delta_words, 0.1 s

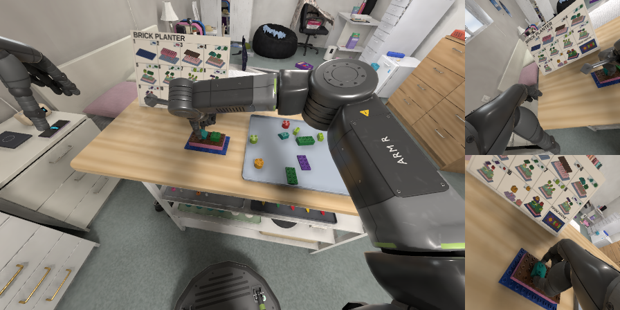R -100 391 432, 1 100 1, 16 -1 99, 14, tips 15 26 124, 15 66 125, 7 45 63, -10 42 56, -22 42 51. L -335 185 270, 1 100 0, 20 0 -98, 96, tips 15 12 123, 21 -106 124, 4 -106 125, -13 -107 122, -28 -104 102. Base. Head -11 40. Camera 447, 3 77 64, 100 -4 0

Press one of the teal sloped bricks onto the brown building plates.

R down 11 near 1 tipaway 0 close 14t505537484i507465483m500499501r500499500l501500501 L right 0 B500500500 E501500
